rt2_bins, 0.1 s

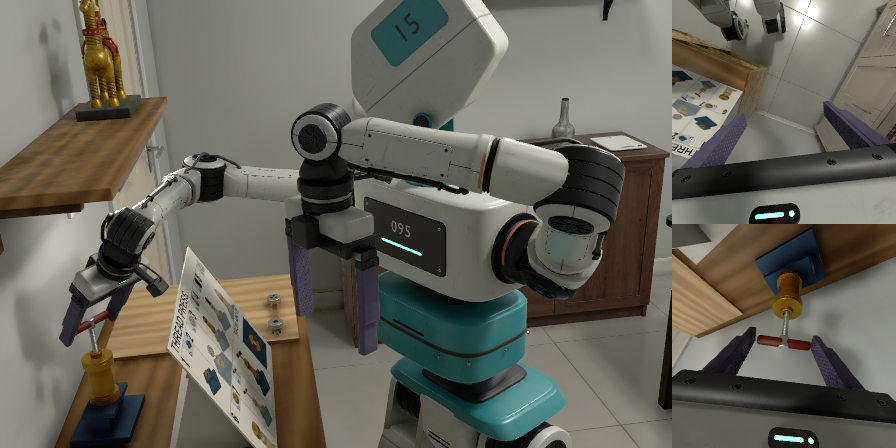R 585 -365 211, 22 -55 -81, 93 36 0, 91. L 411 159 359, 0 0 -100, 0 100 0, 128. Base. Camera 892 840 810, -55 -76 -35, -80 60 -6

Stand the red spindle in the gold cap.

0 128 128 128 128 128 128 64 128 128 128 128 128 128 0 128 128 128
